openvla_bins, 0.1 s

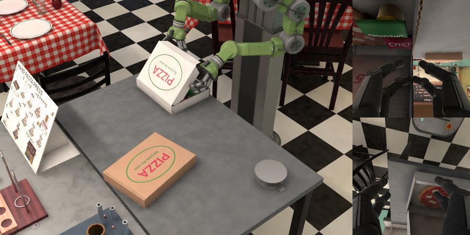R -21 -321 2214, -21 86 46, 74 45 -50, 100, tips 18 -58 147, 18 58 147, -18 59 147, -18 -56 147. L 68 -138 1964, -71 69 -13, 60 49 -63, 30, tips 18 23 146, 18 -23 146, -18 -5 139, -18 9 141. Base. Camera 1241, -3 -77 -63

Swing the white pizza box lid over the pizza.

109 123 128 129 99 123 201 128 128 128 128 128 128 128 128 128 128 128 128 128 128 128 128 128 128 61 128 128 128 128 128 128 128 128 128 128 128 128 128 128 128
